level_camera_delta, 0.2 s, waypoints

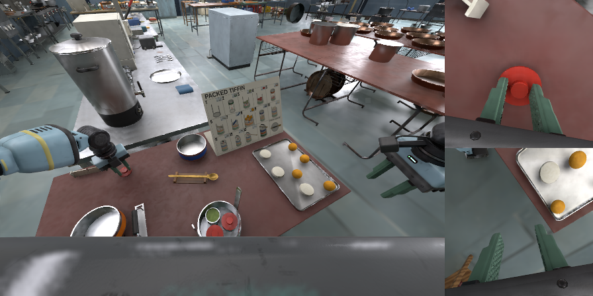R 400 342 179, 0 100 0, -4 0 100, 42. L -444 567 366, 0 100 0, 72 0 70, 29. Base. Head 0 49. Camera 587, 0 75 66, 100 0 0

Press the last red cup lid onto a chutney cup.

L500500500500500500471 E500500
